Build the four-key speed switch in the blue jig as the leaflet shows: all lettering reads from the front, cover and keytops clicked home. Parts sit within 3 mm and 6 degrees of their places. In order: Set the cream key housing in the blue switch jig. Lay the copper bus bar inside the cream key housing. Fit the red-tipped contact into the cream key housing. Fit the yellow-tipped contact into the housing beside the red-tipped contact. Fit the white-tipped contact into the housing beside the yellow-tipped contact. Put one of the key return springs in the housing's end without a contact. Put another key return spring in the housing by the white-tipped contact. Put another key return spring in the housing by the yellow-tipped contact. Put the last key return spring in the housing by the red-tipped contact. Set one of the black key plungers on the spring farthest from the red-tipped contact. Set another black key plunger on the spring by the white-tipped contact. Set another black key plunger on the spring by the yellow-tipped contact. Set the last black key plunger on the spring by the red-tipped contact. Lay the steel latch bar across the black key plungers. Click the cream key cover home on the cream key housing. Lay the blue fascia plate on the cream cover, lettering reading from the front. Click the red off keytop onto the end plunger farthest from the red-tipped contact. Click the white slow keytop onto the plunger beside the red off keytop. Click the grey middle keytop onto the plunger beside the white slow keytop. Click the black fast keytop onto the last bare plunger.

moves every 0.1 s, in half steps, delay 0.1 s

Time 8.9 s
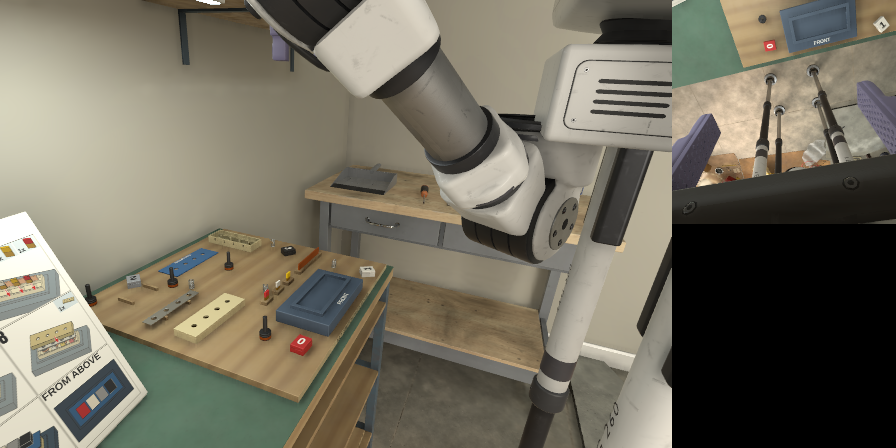C521 R487496399499600500539500592110e494483322

R471538550
R462550567
R457558577
R456562582e449532567
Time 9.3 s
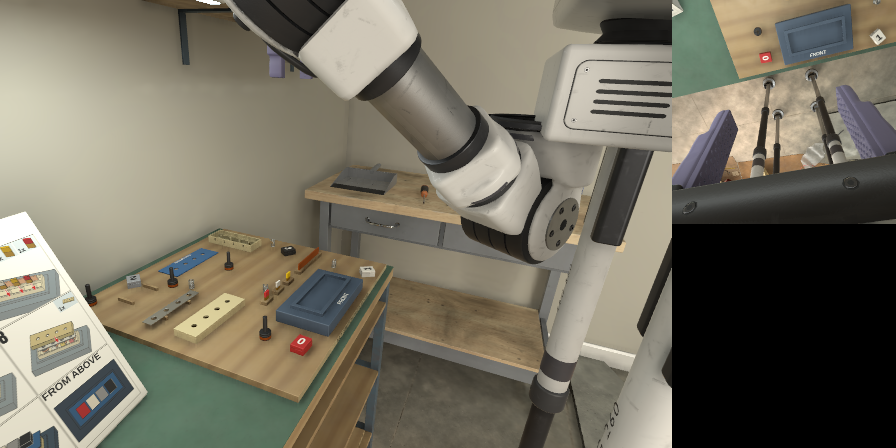C521 R481505410499600500539500592070e488484330

R455564584e449538573
R455566586
R453564585
R455562584
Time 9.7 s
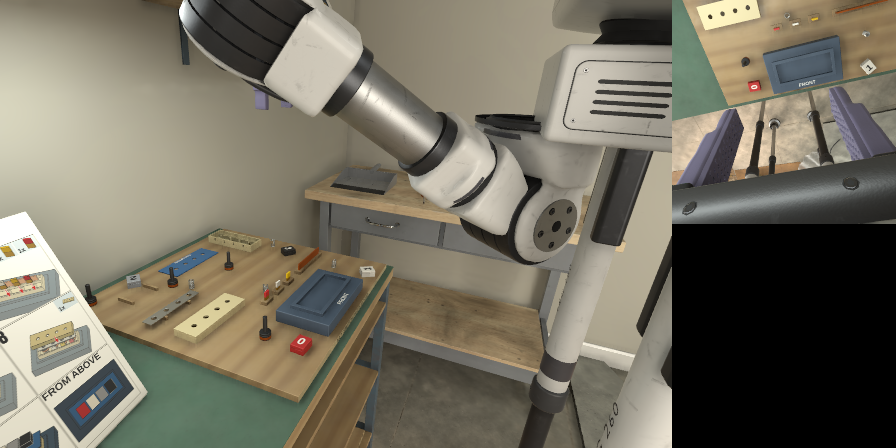C521 R472517427500600500539500592070e479491345

R453564585
R453564585
R453564585500500503500
R453562585
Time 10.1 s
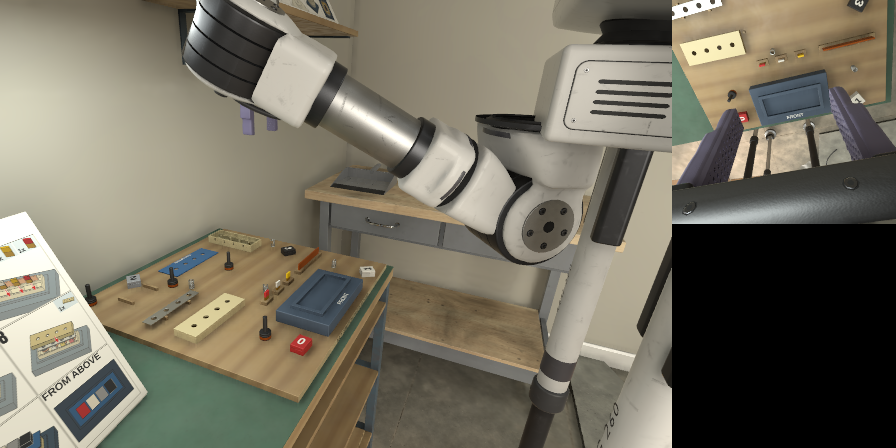C521 R462530443500600500539500592070e475497360

R453562585
R453564585
R454566582
R455568581
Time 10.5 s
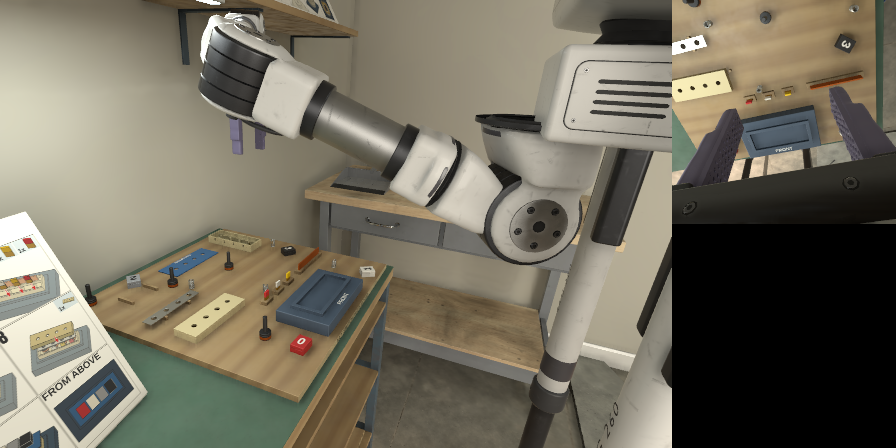C521 R453543460500600499539501592070e473505378

R457572577
R458578575
R462584570
R465588565
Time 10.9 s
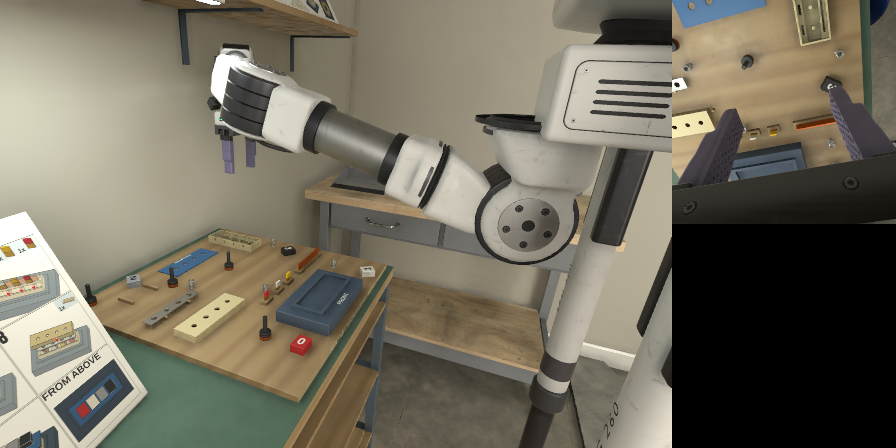C521 R444558475500600499539501592070e475514395

R468594555
R471598550
R476604540501502502500
R481606534
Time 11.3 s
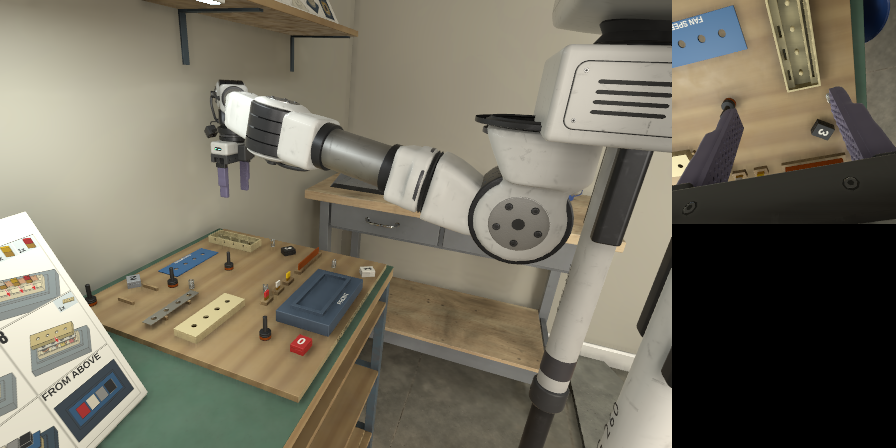C521 R438577486500600499539501592070e480526408

R487598521
R492584512
R495560504
R498540501
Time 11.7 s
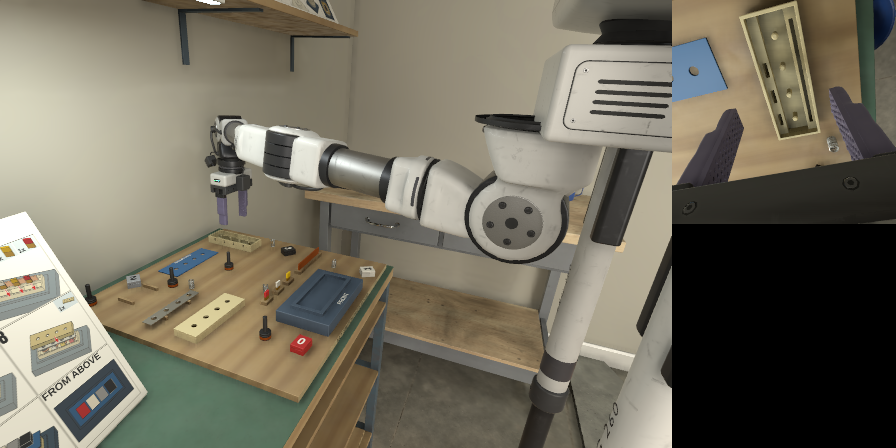C521 R435596490500600499540501592070e483535414

R500522500
R500512500
hold
hold
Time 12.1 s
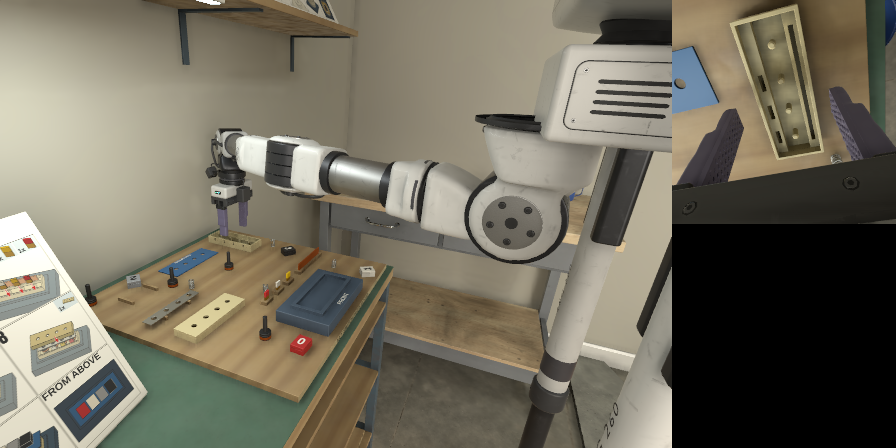C521 R435600490499600500540501592070e483537414

hold
R500508500500498500500
R501518502
R501530502500498500500
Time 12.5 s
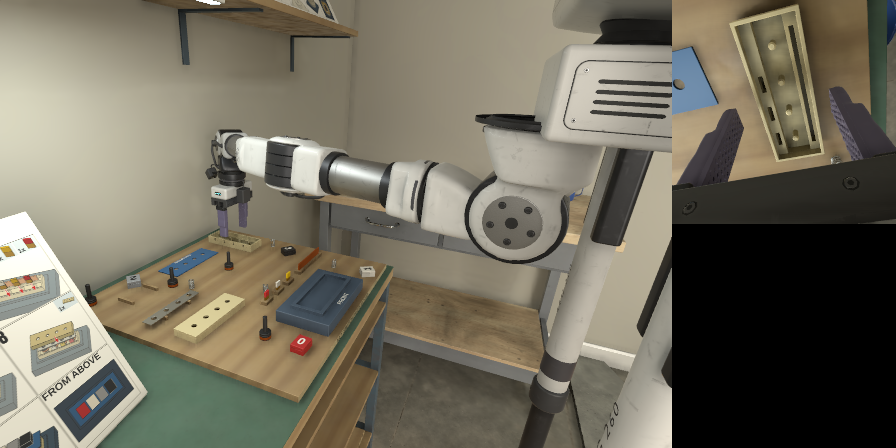C521 R435602490499600500539501592070e483538414

R500534500
R499528498
R500516500
R500508500
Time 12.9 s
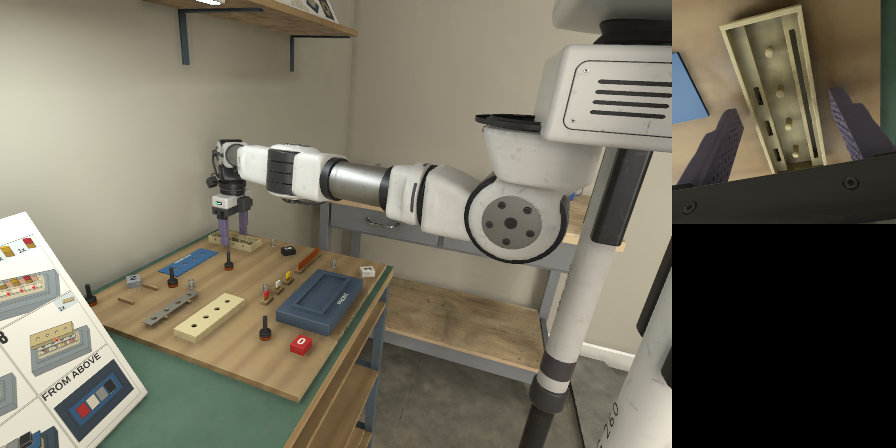C521 R435607490499600500538500592070e484540414

hold
hold
R500500500500500500476
hold
hold
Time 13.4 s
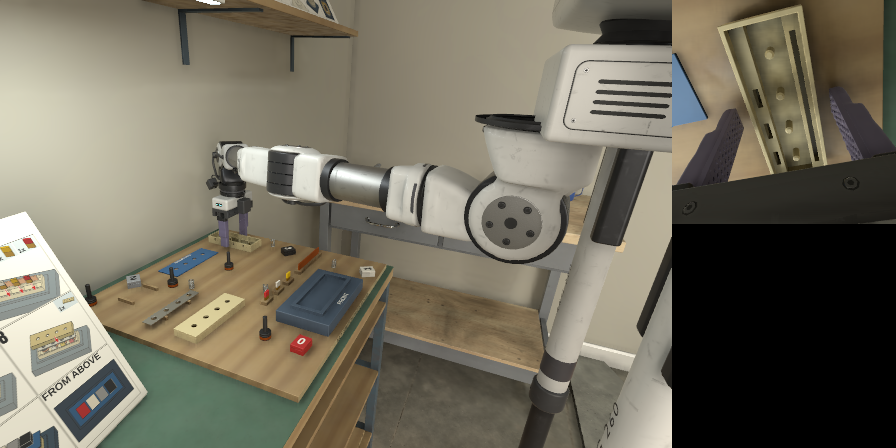C521 R435608490499600500538501592070e484541414

hold
hold
hold
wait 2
R502484499
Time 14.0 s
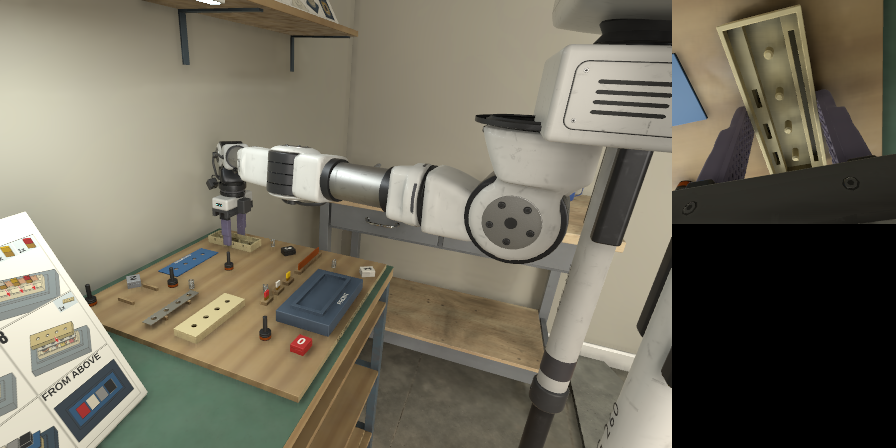C521 R435608490499600500538500592050e484541414

R506464495500496500500
R522446477502488499500
R540440457502478499500
R555452434500464497500
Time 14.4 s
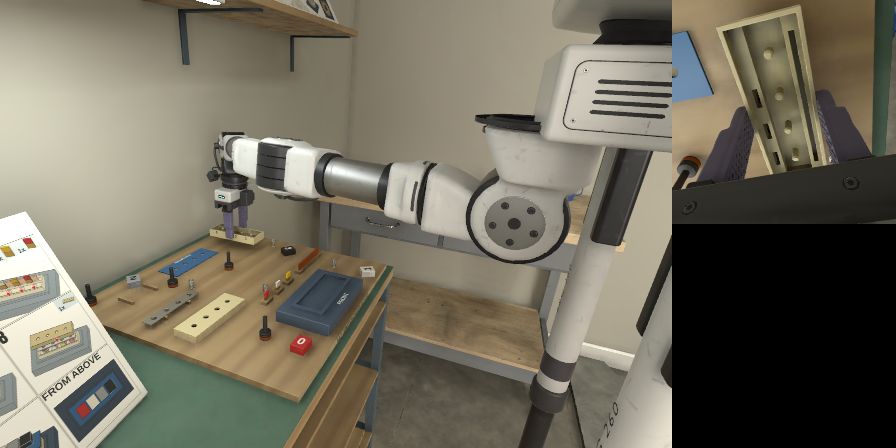C521 R438600487499600500534500594050e480537409

R567470421500450497500
R574486414499442498500
R575492412499440498500
R574494414499440498500e479472406
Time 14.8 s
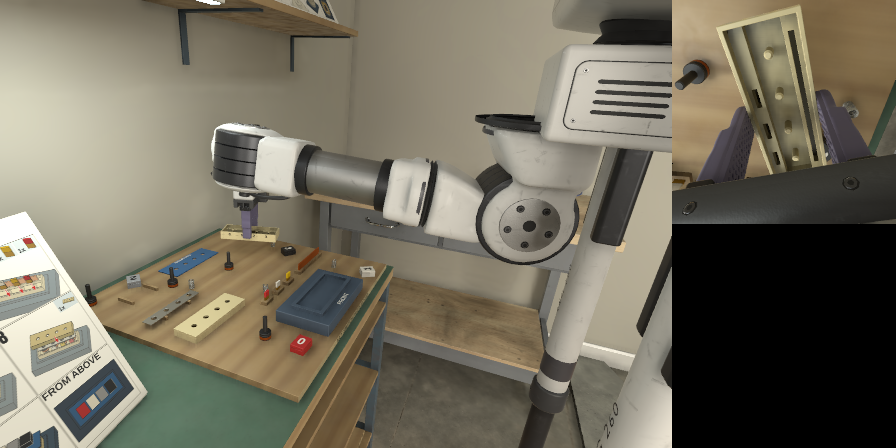C521 R453594470499600500495500600050e469528382

R574494414500440497500e486470411
R572494415500440497500
R571494413499440498500
R572492415499440498500
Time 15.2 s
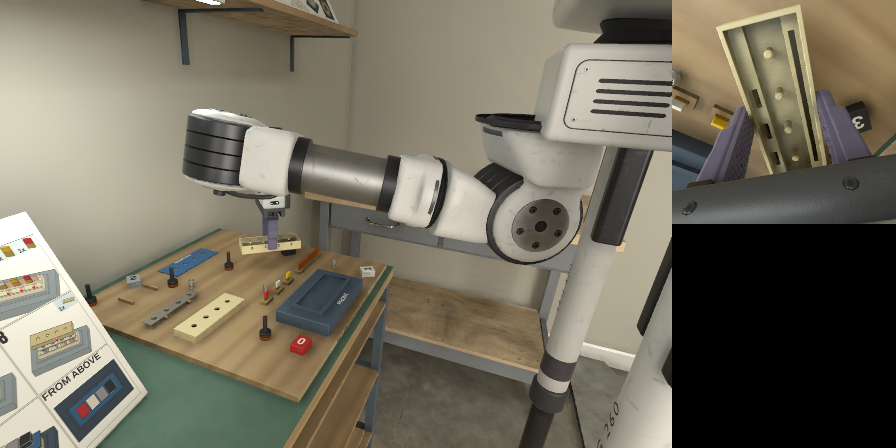C521 R468593453499600501455499589050e467522364

R572492415499440498500
R572492415500440497500
R572494415499440498500
R572494415499442498500
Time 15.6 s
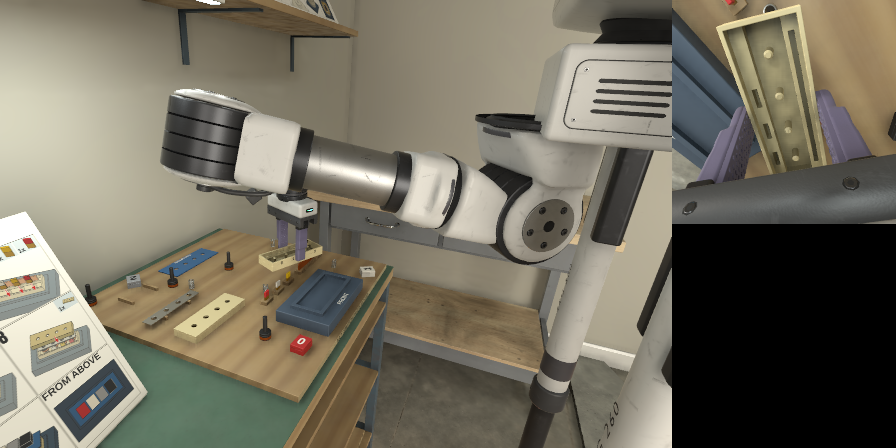C521 R482592436499600500423499564050e469517349

R571496416500448500500
R563508428500460500500
R551524445499476498500
R530530470499488498500
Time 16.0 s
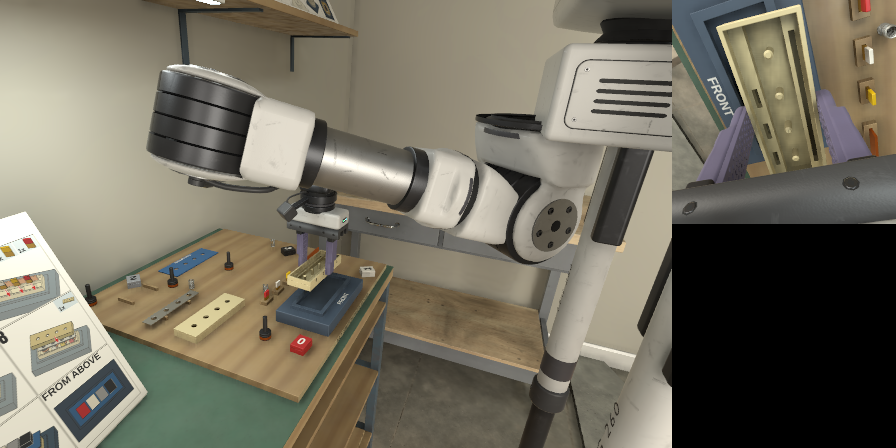C521 R495593422499600500408499540050e471513339

R514528489
R504518499
R500512500
hold
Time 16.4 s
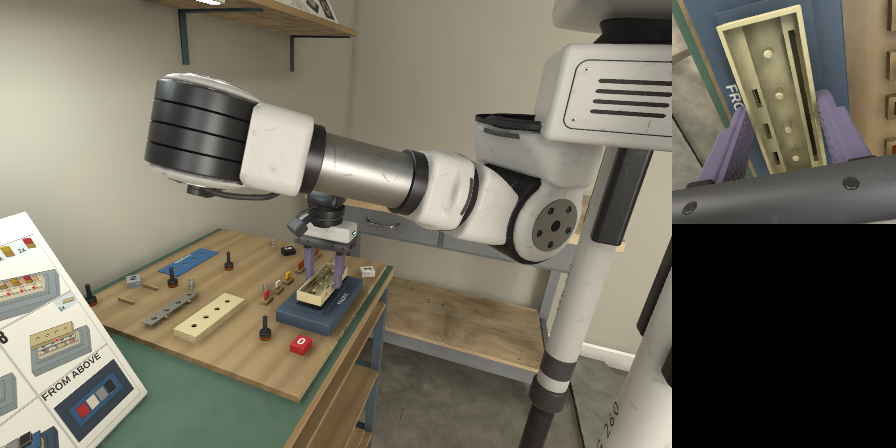C521 R497598421499600500407499538050e471515339

hold
hold
R501504502
R500510503
R500512503
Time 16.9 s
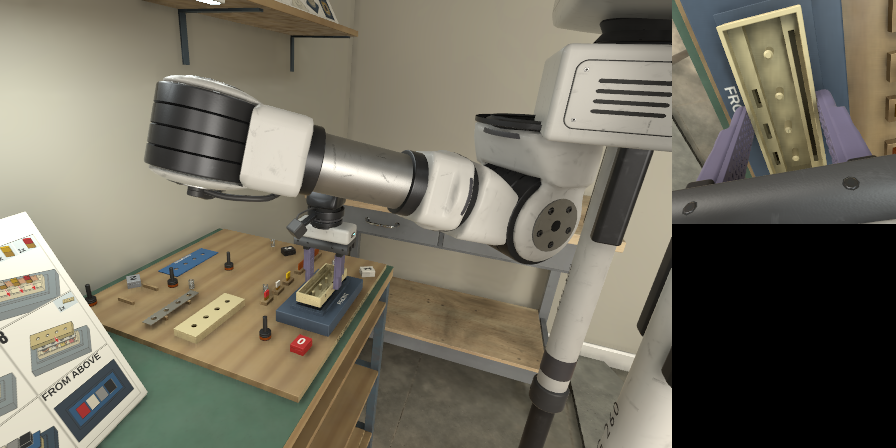C521 R497598421499600500408499538050e471515339

R500512500
R502512499
R502512499
R500508500
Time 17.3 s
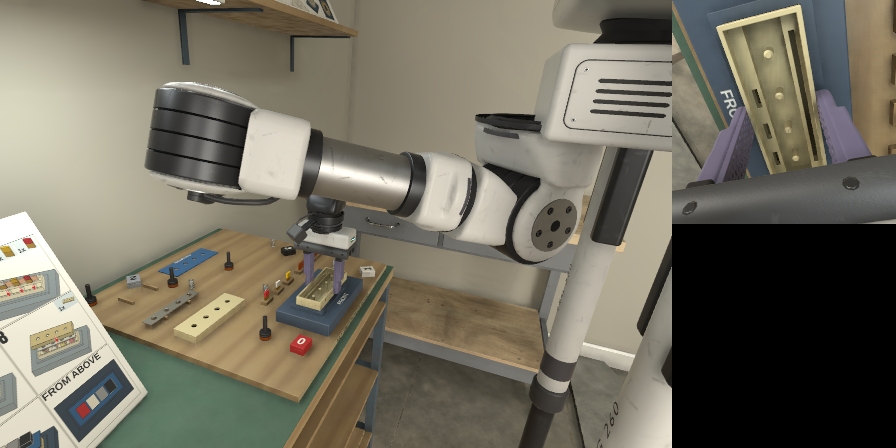C521 R497601421499600500407499538050e470517340

hold
hold
R500504500500500500512
hold
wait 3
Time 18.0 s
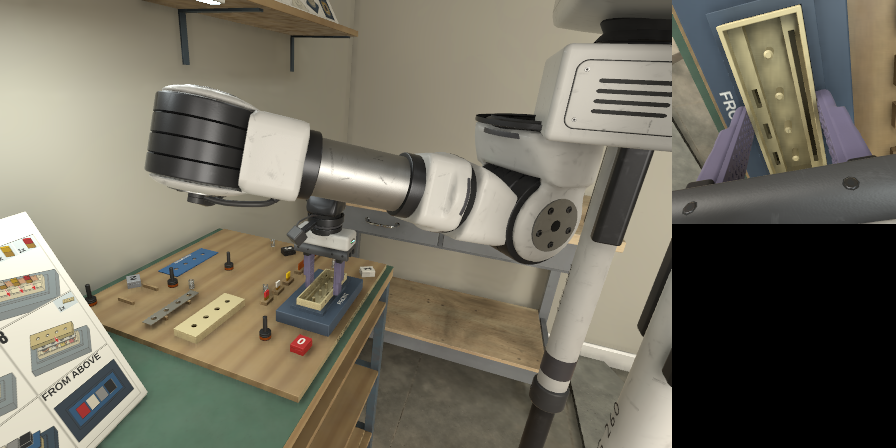C521 R497601421499600500407499538054e470517340

hold
hold
hold
R500484500
R499470506
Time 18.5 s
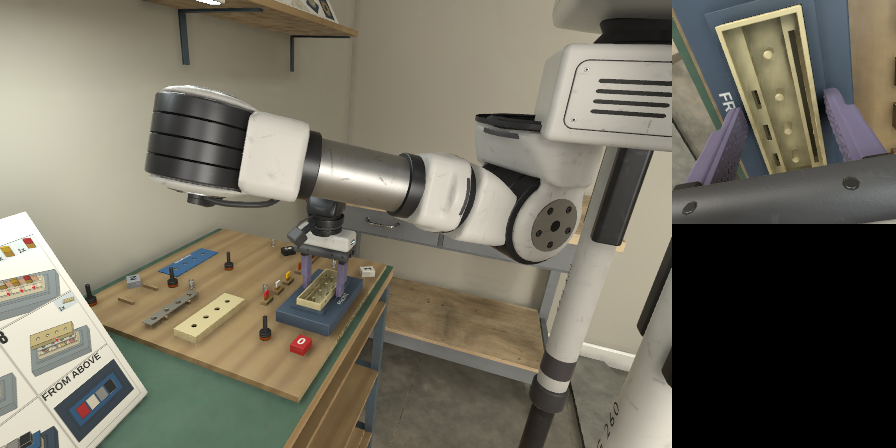C521 R497601421499600500407499538062e470517339

R494460528
R489464556500500500460
R484478585500500500460
R482496600500502500460
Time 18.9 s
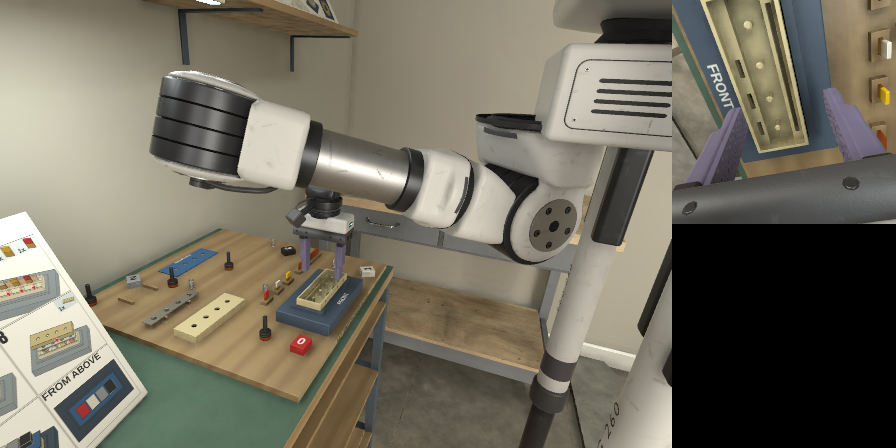C521 R495594431499600500407499538062e469514348

R482504608
R482506608501500502462
R482504608501500502500
R481506606
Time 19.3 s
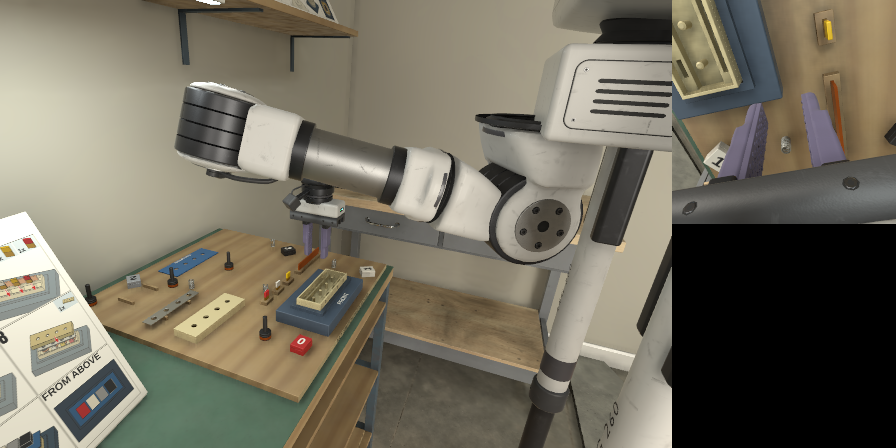C521 R491595452499600500408499538020e468517368

R484514591
R487522570
R492524540
R497520518
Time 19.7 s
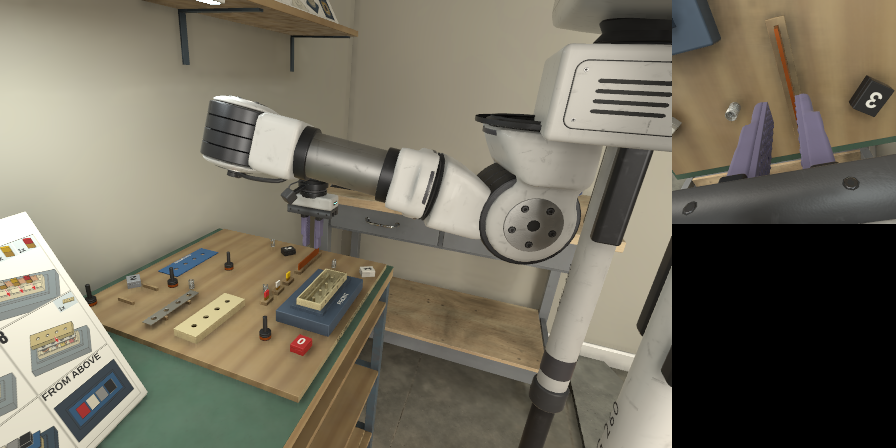C521 R488598467499600500408500539020e470522382

R500516503
R500510500
hold
hold
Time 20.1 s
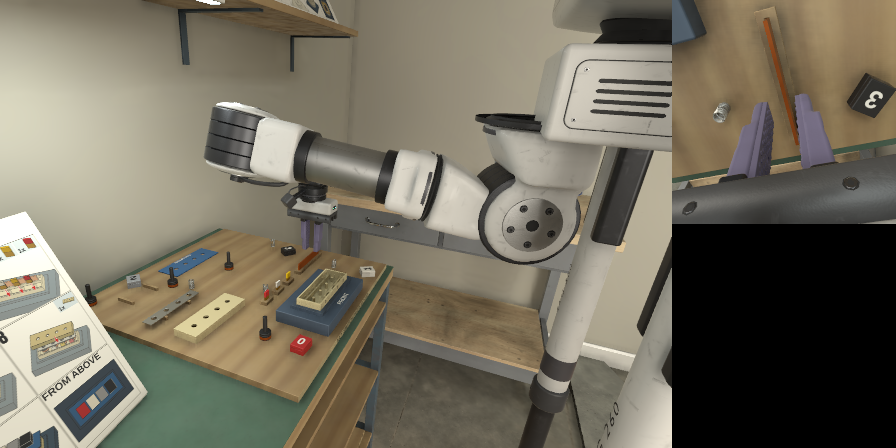C521 R488601468499600500408499539020e469523382

hold
R497504503
R497512503500498500500
R497520503
R500522500
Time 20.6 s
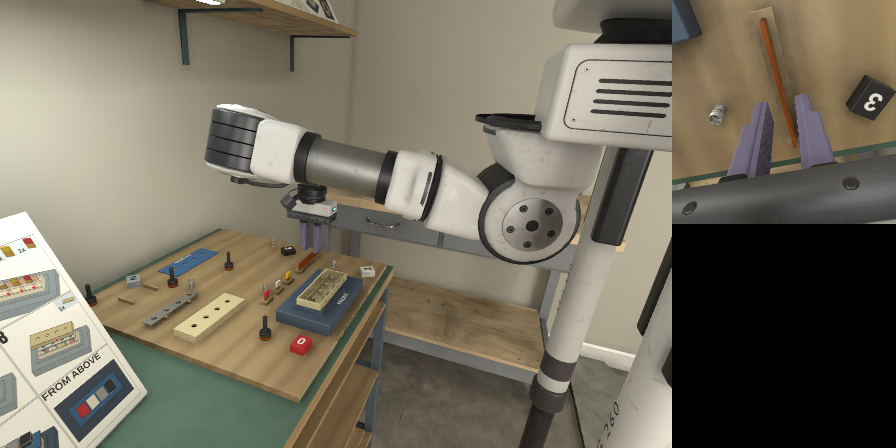C521 R488603468499600500407499538020e469524383

R500516500
R500510500
hold
R500502500
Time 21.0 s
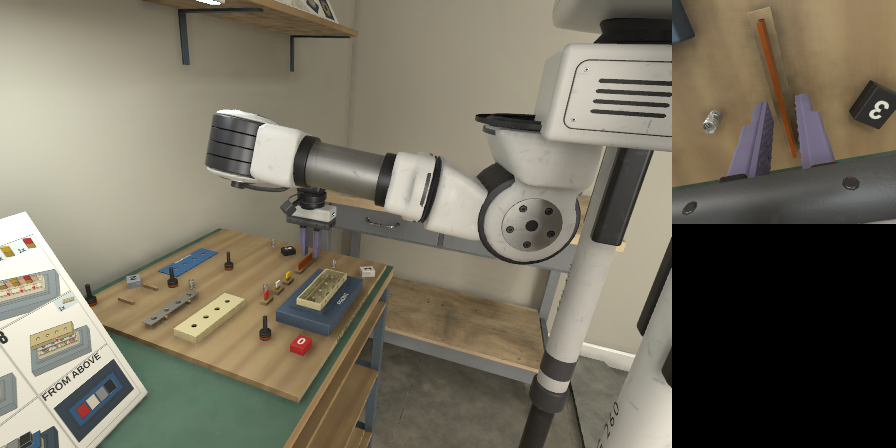C521 R488605468499600500407499538020e469525383

R500500500500500500480
R500502500
hold
hold
hold
